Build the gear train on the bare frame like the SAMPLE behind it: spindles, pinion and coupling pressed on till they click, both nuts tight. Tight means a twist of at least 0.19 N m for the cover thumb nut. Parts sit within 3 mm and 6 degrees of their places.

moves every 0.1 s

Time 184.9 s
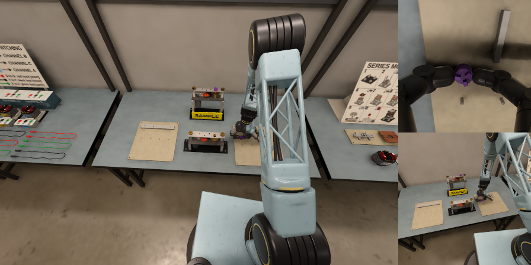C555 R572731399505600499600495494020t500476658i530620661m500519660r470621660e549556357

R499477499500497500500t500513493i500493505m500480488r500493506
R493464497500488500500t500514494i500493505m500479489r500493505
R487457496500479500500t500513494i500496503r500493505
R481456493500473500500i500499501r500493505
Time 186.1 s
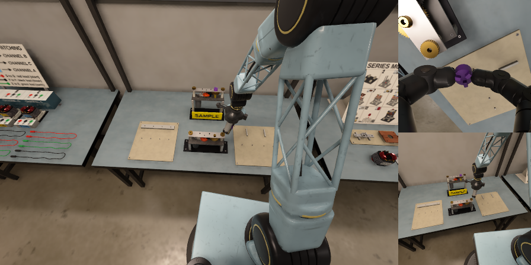C555 R545688389501600504551496586017t500478657i530607671m500518659r470606671e549523323

R464477487499470501500r500494503
R459482486499472501500i500494503r500497501
R458488486499476501500r500498501
R470502489499485501500i500497501r500496502
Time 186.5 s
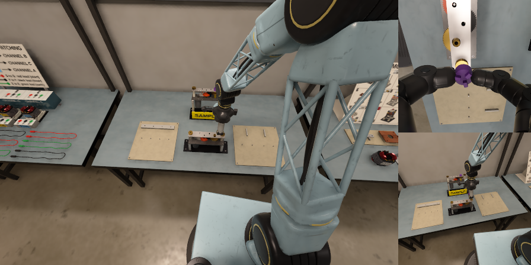C555 R528680383499600503511497599017t500478657i530599675m500518659r470601674e548518315

R486514494i500497501
R496514499
Ri500497501
hold
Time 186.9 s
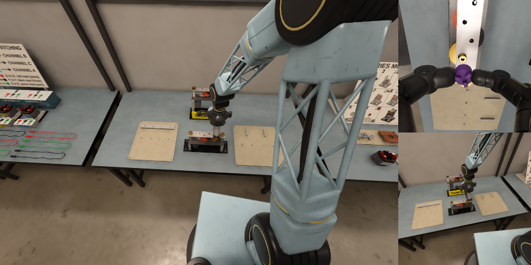C555 R524684381499600502506498600017t500478657i530596676m500518659r470597676e547520318

hold
R500508500
R500516500501500499500
R500520500
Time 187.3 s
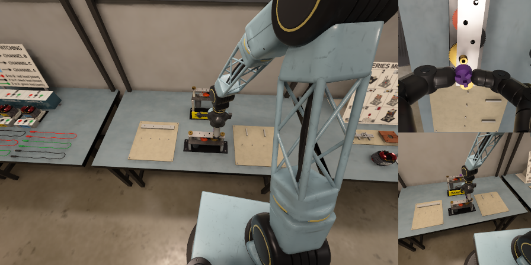C555 R524688381499600503506497600017t500478657i530594676m500518659r470597676e545521320

R500519500
R500515500
R500510500
R500508500
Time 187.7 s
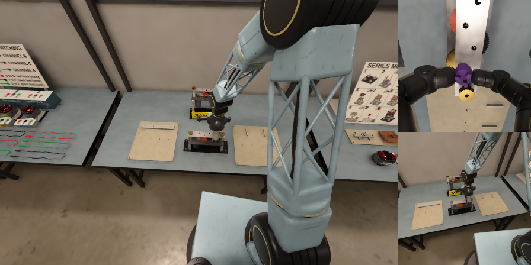C555 R524694381499600503506497600017t500478657i530594676m500518659r470597676e543525325

R500508500
R501509500
R500509500
R500509500
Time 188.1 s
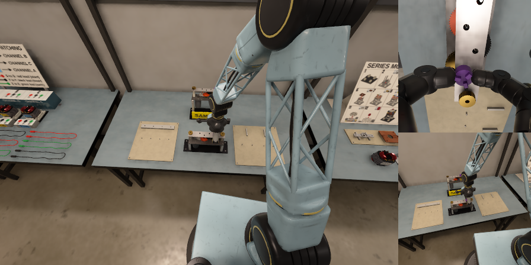C555 R524697382499600503506497600017t500478656i530594676m500518659r470597676e543527328

R500510500
hold
R500506500
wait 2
R500503500
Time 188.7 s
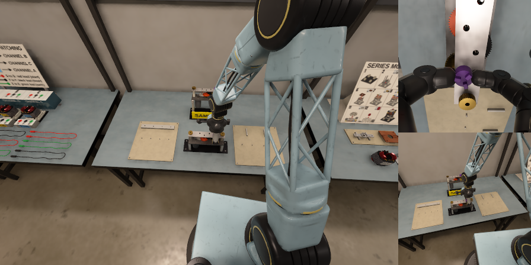C555 R524698382499600504506497600017t500478656i530594676m500518658r470597676e542527329

R500501500t500509496m500483492r500499500
R500500500t500503499m500494498
R500499500t500500499m500499500r500501500
Rt500499500m500501500r500501500
hold
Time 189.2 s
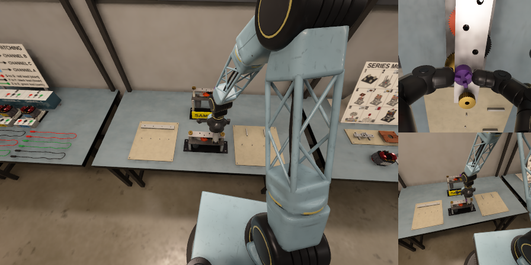C555 R524698382499600503506497600021t500476656i530594676m500520659r470597676e543527328

R500500500t500499499m500500499
Rt500497500m500502500
Rt500495500m500504499
hold
Rt500498500i500509496m500504500r500508496
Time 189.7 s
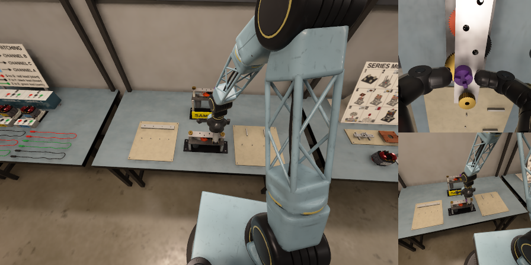C555 R524698382499600503506497600028t500472656i530594676m500523658r470597676e543527328

R500495500t500500501i500517491m500503501r500515491
R500488500i500517491r500516490
R500481499t500498501i500516490m500504501r500513491
R501479499t500494501i500515489m500507501r500513490
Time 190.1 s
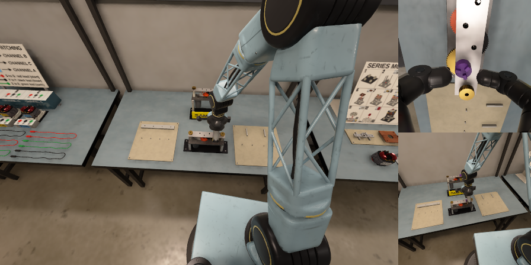C555 R524692382499600504506496600032t500471657i530614666m500526659r470614665e544524324

R499473498t500491503i500512491m500510503r500511491
R496464494t500488508i500508493m500512508r500508493
R491459487t500489512m500511512r500505496
R486461479t500489514i500502498m500508512
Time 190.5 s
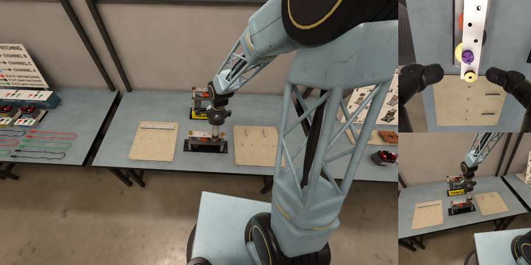C555 R521676378499600504506496600058t500459666i530621660m500540669r470625657e546516312

R484469477i500504496m500507510
R486478479t500496506
R490487484
R495495493i500503497
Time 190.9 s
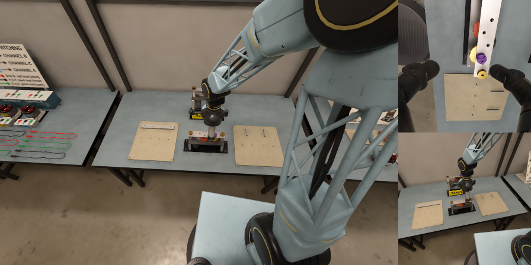C555 R516668369499600504506496600070t500452675i530622660m500546677r470625657e545511299

hold
R500500501
Rt500500499
Ri500503497
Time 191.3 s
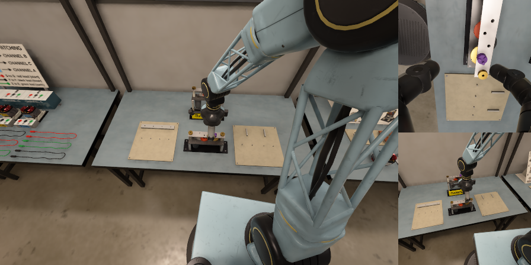C555 R516668369499600503506497600070t500453674i530621661m500546677r470625657e545510298

Rt500499500
hold
Ri500503497
hold
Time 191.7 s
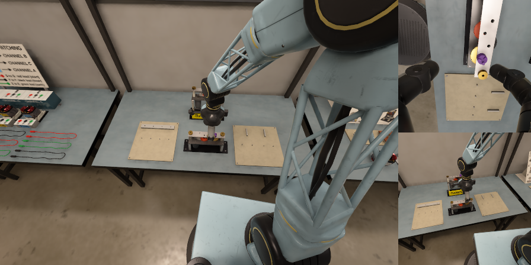C555 R516668369499600503506497600071t500452674i530619662m500546677r470625657e545511298

Ri500503497
Ri500503497
Ri500506494
hold
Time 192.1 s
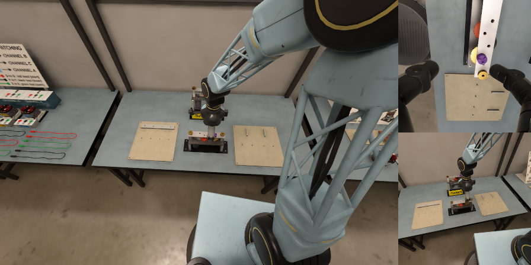C555 R516668369499600503506497600071t500452674i530618663m500546677r470625657e545511298

done
